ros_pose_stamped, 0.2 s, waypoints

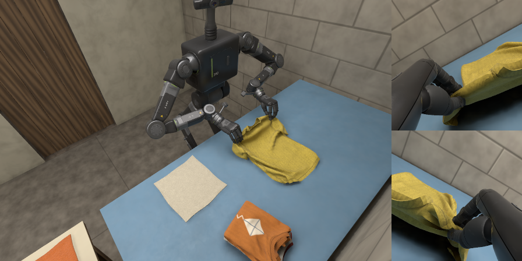R 348 -119 877, 53 21 -82, 84 0 54, 0, tips 14 36 126, 20 50 125, 4 50 125, -13 47 122, -28 49 109. L 349 126 879, 53 -21 -82, -84 0 -55, 0, tips 15 -39 125, 23 -51 126, 5 -50 125, -13 -47 122, -28 -49 109. Base. Camera 873 -732 1712, -61 39 -69, 61 79 -9
right_pose: {position: {x: 0.3479, y: -0.1185, z: 0.8774}, orientation: {x: 0.655, y: 0.695, z: 0.268, w: 0.127}}
right_gripper: {position: 0.0000}
right_thumb: {thumb_x: 0.0143, thumb_y: 0.0357, thumb_z: 0.1256}
right_index: {index_x: 0.0196, index_y: 0.0502, index_z: 0.1254}
right_middle: {middle_x: 0.0044, middle_y: 0.0502, middle_z: 0.1253}
right_ring: {ring_x: -0.0130, ring_y: 0.0474, ring_z: 0.1219}
right_little: {little_x: -0.0276, little_y: 0.0487, little_z: 0.1090}
left_pose: {position: {x: 0.3491, y: 0.1256, z: 0.8788}, orientation: {x: -0.652, y: 0.696, z: -0.271, w: 0.130}}
left_gripper: {position: 0.0000}
left_thumb: {thumb_x: 0.0148, thumb_y: -0.0395, thumb_z: 0.1254}
left_index: {index_x: 0.0226, index_y: -0.0512, index_z: 0.1260}
left_middle: {middle_x: 0.0046, middle_y: -0.0502, middle_z: 0.1254}
left_ring: {ring_x: -0.0128, ring_y: -0.0472, ring_z: 0.1216}
left_little: {little_x: -0.0278, little_y: -0.0491, little_z: 0.1092}
base: {forward: 0.0000, left: 0.0000, turn_left: 0.000}

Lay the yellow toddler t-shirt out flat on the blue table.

right_pose: {position: {x: 0.3332, y: -0.1178, z: 0.8636}, orientation: {x: 0.650, y: 0.691, z: 0.283, w: 0.143}}
right_thumb: {thumb_x: 0.0165, thumb_y: 0.0577, thumb_z: 0.1178}
right_index: {index_x: 0.0196, index_y: 0.0394, index_z: 0.1217}
right_middle: {middle_x: 0.0047, middle_y: 0.0458, middle_z: 0.1233}
right_ring: {ring_x: -0.0130, ring_y: 0.0473, ring_z: 0.1218}
right_little: {little_x: -0.0275, little_y: 0.0487, little_z: 0.1090}
left_pose: {position: {x: 0.3350, y: 0.1258, z: 0.8643}, orientation: {x: -0.647, y: 0.694, z: -0.283, w: 0.142}}
left_thumb: {thumb_x: 0.0168, thumb_y: -0.0596, thumb_z: 0.1177}
left_index: {index_x: 0.0201, index_y: -0.0386, index_z: 0.1212}
left_middle: {middle_x: 0.0043, middle_y: -0.0463, middle_z: 0.1237}
left_ring: {ring_x: -0.0127, ring_y: -0.0479, ring_z: 0.1216}
left_little: {little_x: -0.0278, little_y: -0.0498, little_z: 0.1092}
base: {forward: 0.0001, left: 0.0004, turn_left: 0.000}
